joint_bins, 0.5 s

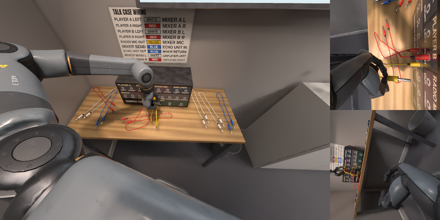R joints -52 24 -27 73 -26 68 126, 81 -142 731, 21 96 19, 87 -10 -48, 12, tips 18 26 108, 26 66 109, 6 44 75, -13 40 67. L joints 74 85 -87 110 -82 63 2, 498 221 964, 53 -43 -73, 62 -39 68, 0, tips 16 -35 108, 24 -50 109, 6 -44 69, -13 -41 61. Torso joints 693. Base. Head 21 52. Camera 120 27 1440, 57 22 -79, 36 -93 0

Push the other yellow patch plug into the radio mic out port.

128 128 128 128 128 128 128 34 128 128 128 128 128 128 128 128 128 128 128 128 126 119 129 113 136 130 123 0 128 128 128 128 128 128 128 128 128 128 127 127 128 128 128 128 128 128
